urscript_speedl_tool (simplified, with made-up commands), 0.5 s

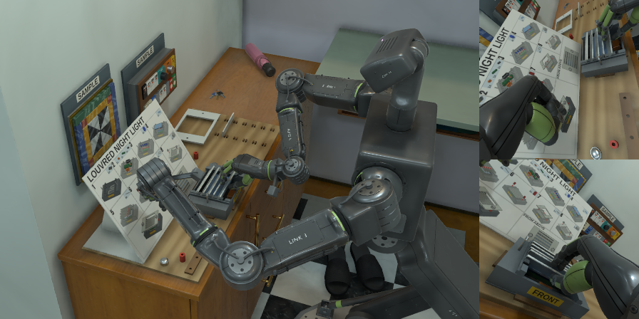R -17 1108 1342, -54 81 22, -75 -58 31, 11, tips 14 33 124, 24 59 126, 7 60 126, -10 41 59, -22 40 54. L -186 1038 1152, 0 100 0, 18 0 -98, 0, tips 21 -44 80, 18 -46 124, 6 -44 74, -10 -40 66, -23 -39 60. Base. Camera 1181, 1 61 80, 100 -2 0

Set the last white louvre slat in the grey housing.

right: speedl(in_tool([-0.059, 0.004, -0.036, 0.09, 0.01, 0.00]), a=5)
right: rq_move(248)
right: set_thumb([0.000, 0.007, -0.001])
right: set_index([-0.002, -0.007, -0.002])
right: set_middle([-0.002, -0.006, -0.001])
right: set_ring([0.000, 0.000, 0.006])
right: set_little([0.000, -0.001, 0.006])
left: speedl(in_tool([-0.001, 0.001, 0.000, 0.00, 0.00, 0.00]), a=5)
left: rq_move(255)
left: set_thumb([0.000, 0.000, 0.000])
left: set_index([0.000, 0.000, 0.000])
left: set_middle([0.000, 0.000, 0.000])
left: set_ring([0.000, 0.000, 0.000])
left: set_little([0.000, 0.000, 0.000])
set_base([0.000, 0.000, 0.000])
